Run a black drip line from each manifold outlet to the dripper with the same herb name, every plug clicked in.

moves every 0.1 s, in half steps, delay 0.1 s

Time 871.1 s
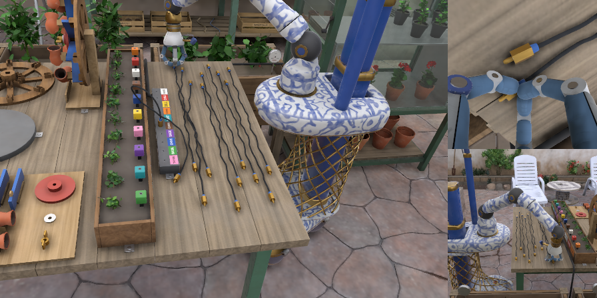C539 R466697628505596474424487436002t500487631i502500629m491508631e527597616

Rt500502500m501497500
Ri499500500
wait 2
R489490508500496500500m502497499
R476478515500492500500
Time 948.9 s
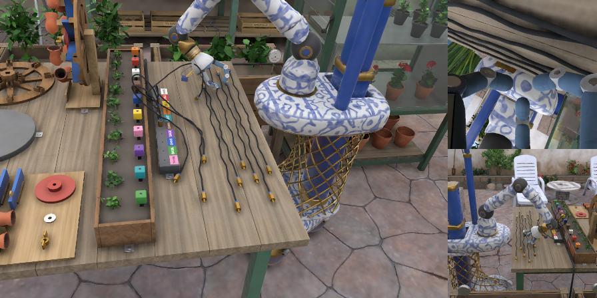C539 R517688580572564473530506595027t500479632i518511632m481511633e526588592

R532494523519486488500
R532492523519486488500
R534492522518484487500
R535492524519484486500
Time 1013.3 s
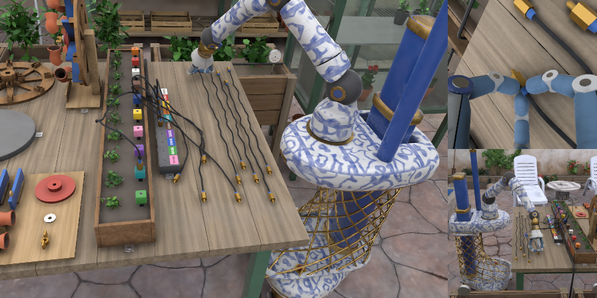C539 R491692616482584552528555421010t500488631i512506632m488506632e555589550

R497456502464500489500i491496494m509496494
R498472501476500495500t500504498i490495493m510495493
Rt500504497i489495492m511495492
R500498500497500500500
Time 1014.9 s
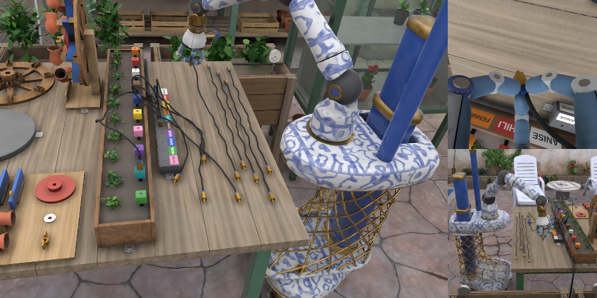C539 R484673595489598518477515404009t500489631i512506632m489506632e561586552

R449486416473570510500
R438508424473566508500
R431524434475562506500
R432536449478552504500
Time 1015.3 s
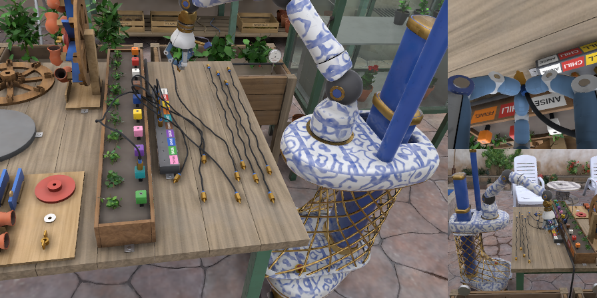C539 R473670576487599504430493429009t500489631i512506632m489506632e555587546

R438538464482540503500t500503499i488496492m511496492
R448536477487530502500
R458530484491522502500
R477518492496512501500t500508495i490494493m511494493
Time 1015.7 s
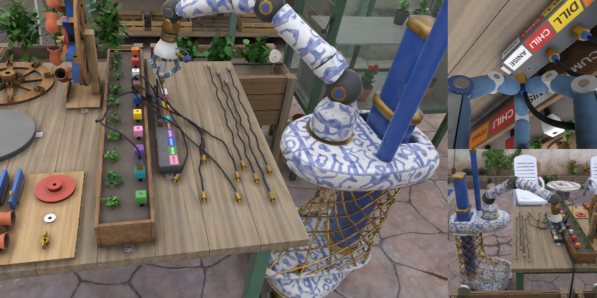C539 R459678566485599495411484457009t500488632i511507632m489506632e544598545

R492506499498504501500
hold
Ri490494493m511494492
hold
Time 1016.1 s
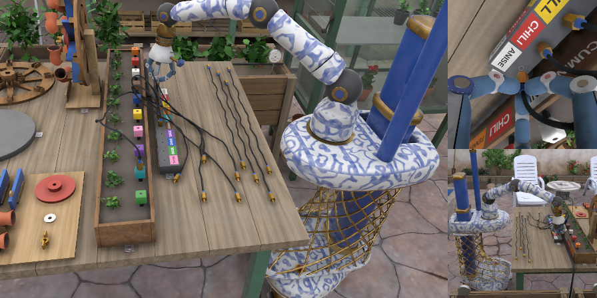C539 R456681565485599494409483462007t500488633i510506631m490506632e541602545

hold
R500498500
hold
R500498500
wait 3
R499502498500506497500
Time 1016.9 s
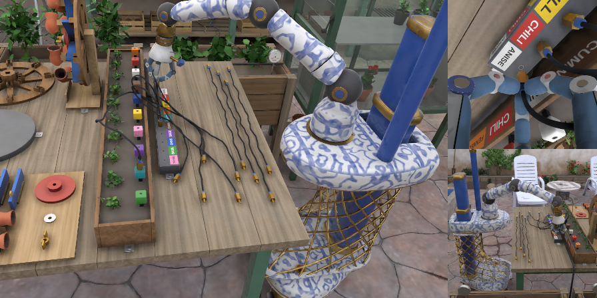C539 R456681565484599494409483462007t500488633i510506631m490506632e542602545

R498506497502510496500
R496510498504508495500
R497510500502506496500
R500508500
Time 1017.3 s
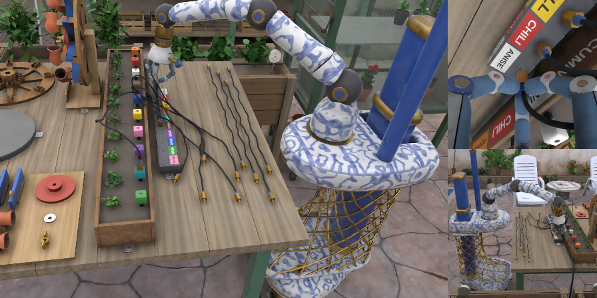C539 R456682565487599496407486467007t500488633i510506631m490506632e540604543

R500506500500502500500
R500504500
R500506500
R500506500
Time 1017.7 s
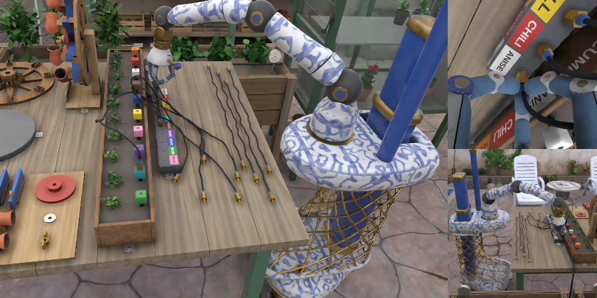C539 R456684565488599496406487468007t500488633i510506631m490506632e539605543

R500504500
R502506499
R502508499
R500500500
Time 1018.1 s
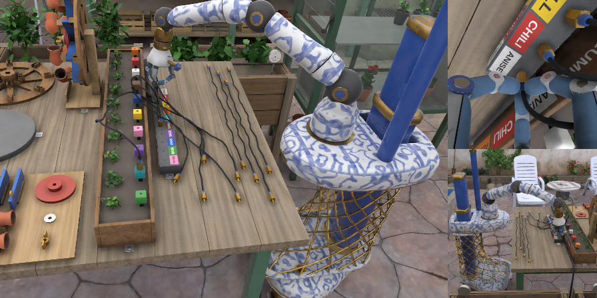C539 R456684565487599496406487468007t500488633i510506631m490506632e539605543

hold
hold
hold
hold
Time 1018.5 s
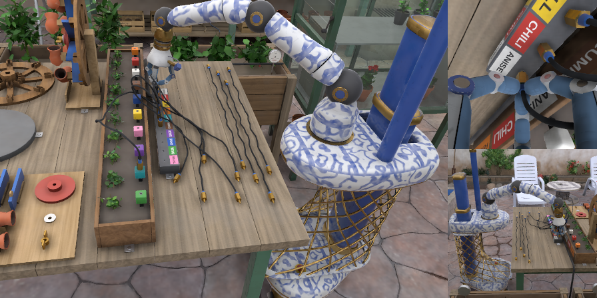C539 R456684565487599496406487468007t500488633i510506631m490506632e539605543

hold
R502506499
R502514499t500514489i483490485m518490484
R500520500t500521482i475485474m526485472
R500524500t500524479i472484469m529484467
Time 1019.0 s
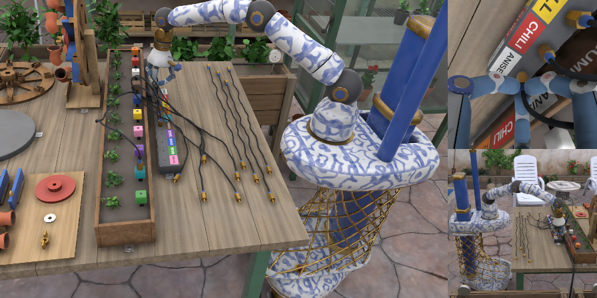C539 R456685565487599496406487468007t500488633i510506631m490506632e539605543

R500528500m529483467
R500534500
R500538497
R500544497
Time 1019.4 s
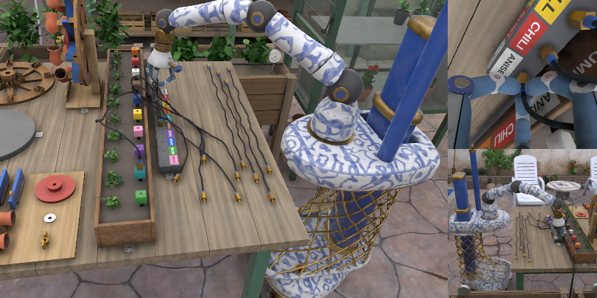C539 R456686565486599497406486468008t500489632i510507631m490506632e539605543

R499542498
hold
hold
R496540498
R495538496
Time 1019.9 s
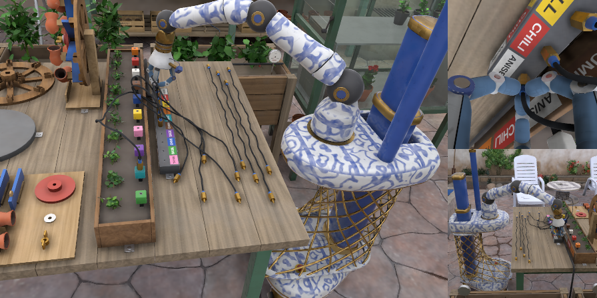C539 R456686565486599497406486469008t500489631i510507630m489506632e539605544

R494544495
R492550496
hold
R494550495i472483473
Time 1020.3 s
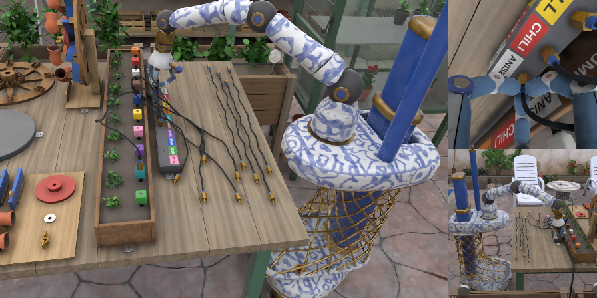C539 R456686566486599497406486469008t500489631i510507629m489506632e539606543

hold
hold
R487550492
R483550490
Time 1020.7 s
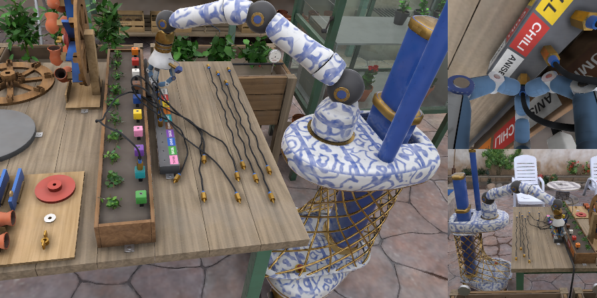C539 R456687566486599497406486469008t500488631i510507629m489506632e539606543

R492546489
R502544489
R505544494
R509542498
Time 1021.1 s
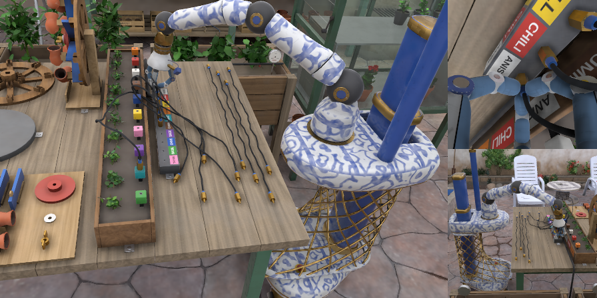C539 R455688565486599497406486468008t500489631i510507629m489506632e539606543

R505542506
R499542508
R492542506
R488544501
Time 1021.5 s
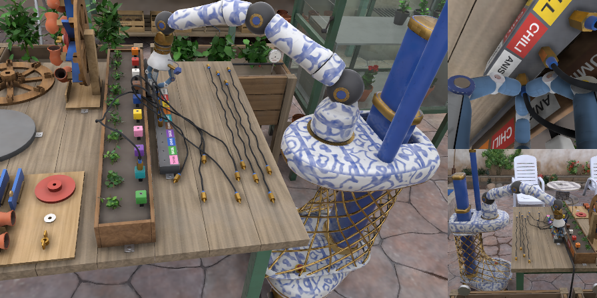C539 R456688565486599497406486468008t500489631i510507630m489507632e538607543

R492544499
R498544497
R499544498
hold
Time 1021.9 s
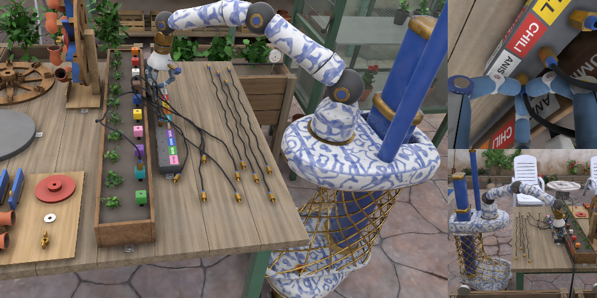C539 R455688565486599497406486468008t500489631i510507630m489506632e538607543

hold
R500522500t500520484i474484476m527484471
R500502500t500509492i486490489m516491485
R500494500t500495500i502500500m499500498
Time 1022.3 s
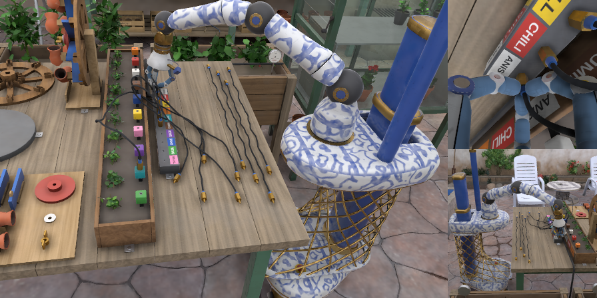C539 R455687565487599497406487468008t500489632i510507630m489506632e539606543

R502490499t500490501i508504502m493505500
R506486501t500489502i510506503m491506501
R511484504t500494502i510505503m493505502
R518480507i507504502m497502501
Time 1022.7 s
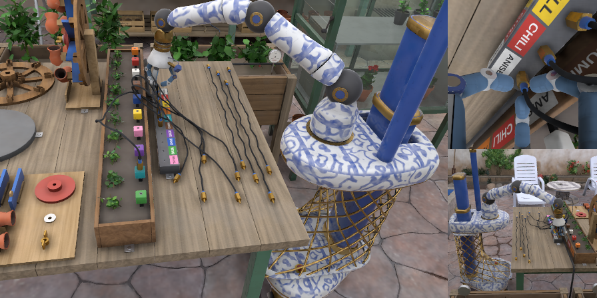C539 R456685565488599496406487468025t500479633i517510632m483510632e539605543

R526476508t500501500
R533466510i502501500
R538458511i501499500
R551450514499504498500i498498500
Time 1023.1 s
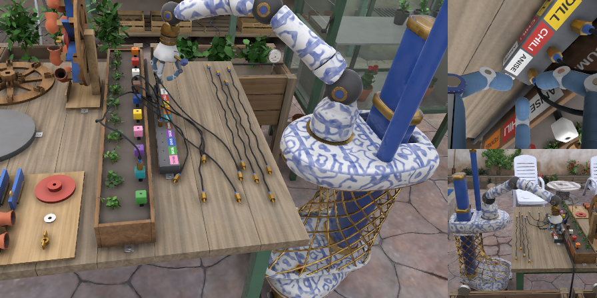C539 R462679567487599496406487468029t500479633i522513633m482511633e544598544

R563444518496510498500i497498500
R577434522494516495500i497498499
R587426520491522494500i498499499
R594424505490530493500
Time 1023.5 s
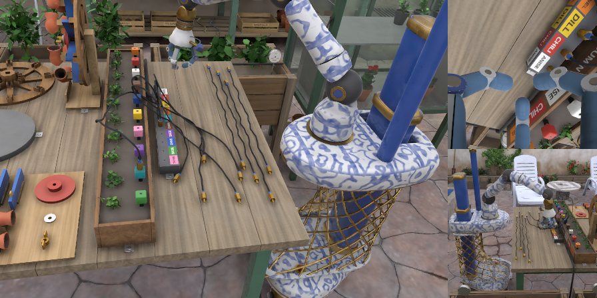C539 R477665571488599495403487478027t500479633i519511633m482511633e555585544

R595428484488534491500
R581446444489534488500
R563466408489534486500
R546482385492534486500
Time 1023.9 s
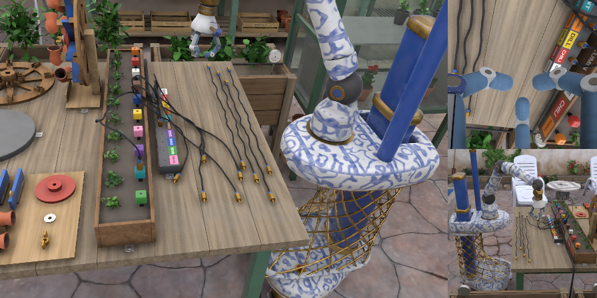C539 R496652564492599490400493503027t500479633i519511633m482511633e570571537

R536492378492532486500
R532496376490528487500
R531496374492528489500
R532494373493530488500
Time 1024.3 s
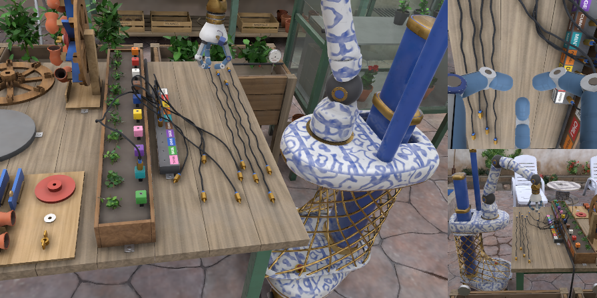C539 R505650537498599486404502526027t500479633i519511633m482511633e579564525

R532494373493530488500
R531496374492528489500
R531496374490528487500
R532494373490530487500
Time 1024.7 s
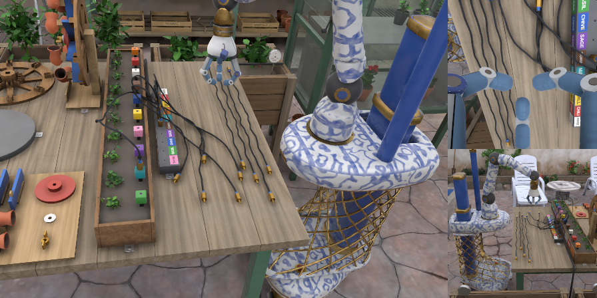C539 R513649510503598481412511547027t500479633i519511633m482511633e587561516

R532496373492530489500
R532496373492530489500
R532494373492528489500
R531494374492528489500
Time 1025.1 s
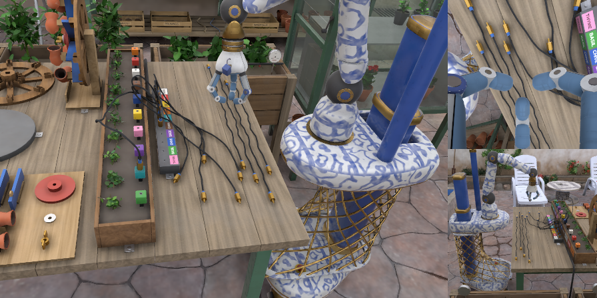C539 R521648483506597476426521564027t500479633i519511633m482511633e592559511

R532496373492530489500
R532496373492530489500
R532494373492530489500
R532494373492530489500
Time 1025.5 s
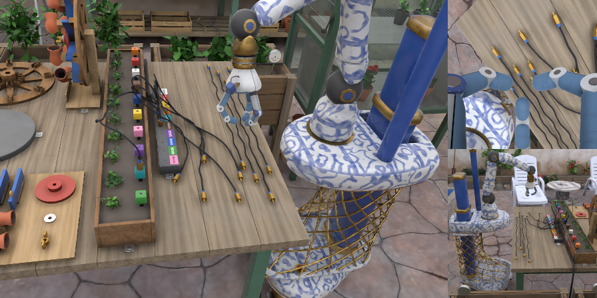C539 R529647456508595470444529578027t500479633i519511633m482511633e593559508

R532494373492528489500
R532494373492528489500
R532496373492530489500e467510480
R533496378490528490500
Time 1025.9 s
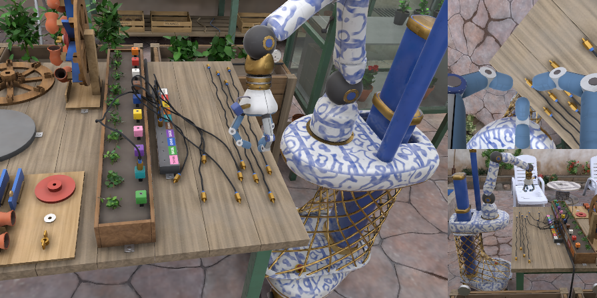C539 R537646429509593464465536586027t500479633i519511633m482511633e589561503

R528494391491526492500
R518496431494516495500
R507498472
hold
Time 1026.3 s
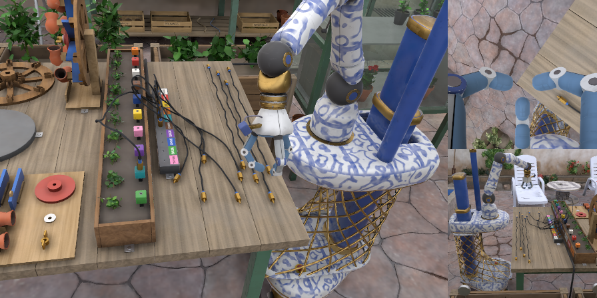C539 R542645410508591460481541589027t500479633i519511633m482511633e583563498

hold
hold
hold
B500497500
B500490500
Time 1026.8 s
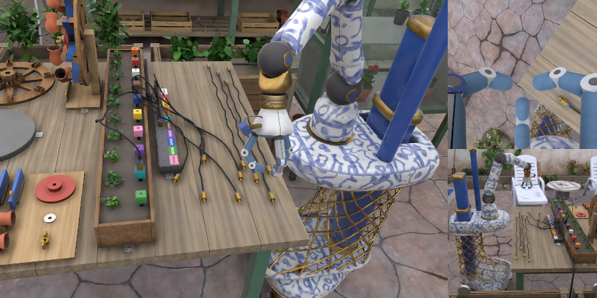C539 R542645410508591459481542589027t500479633i519511633m482511633e583563498

B500479500
B500468500
B500459500
B501452500
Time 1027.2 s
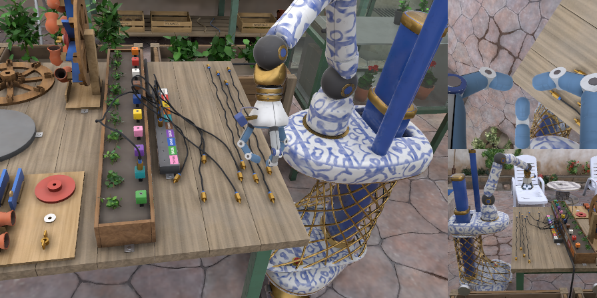C539 R540645420508591459480542589027t500479633i519511633m482511633e581563506

B501447501
B500444501
B500444500
B500446500
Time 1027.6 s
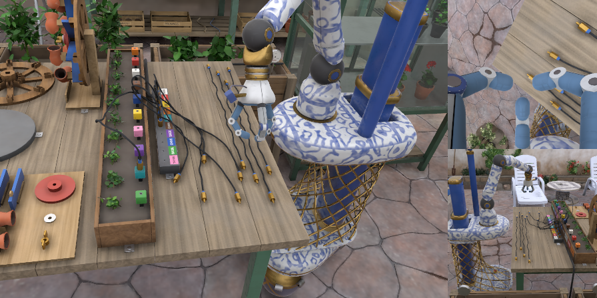C539 R535645443508591459480542589027t500479633i519511633m482511633e576563528

B500450500
R500500500 B500457500
B501465500
B501474501
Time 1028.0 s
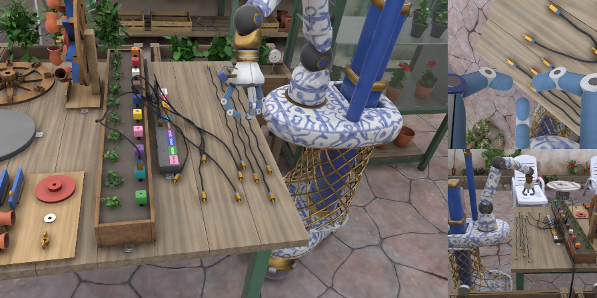C539 R530645464508591459480542589027t500479633i519511633m482511633e571563550

B500485501
hold
hold
hold
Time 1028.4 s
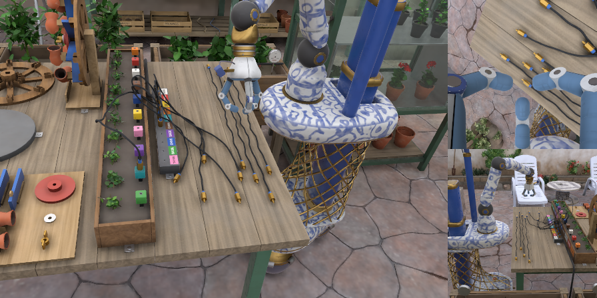C539 R529645469508591459480542589027t500479633i519511633m482511633e570563557

hold
hold
hold
R504528502497502500500
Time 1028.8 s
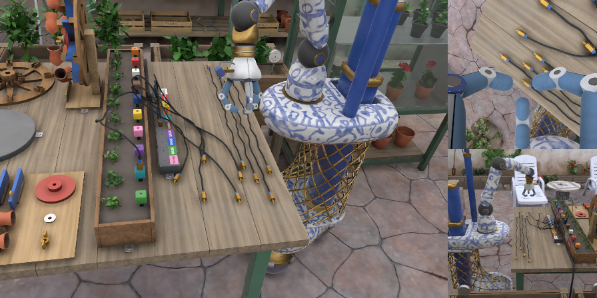C539 R529645469508591459480542589027t500479633i519511633m482511633e570563557

R506562505493502498500
R508588507489502498500
R512604509489504498500
R513610510488506497500
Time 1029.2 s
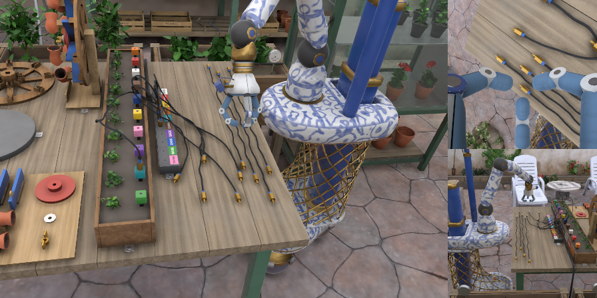C539 R530660470509588453482547586027t500479633i519511633m482511633e566564557

R513610508486504498500
R510602503489504498500
R508590497489504498500
R505572494492504499500
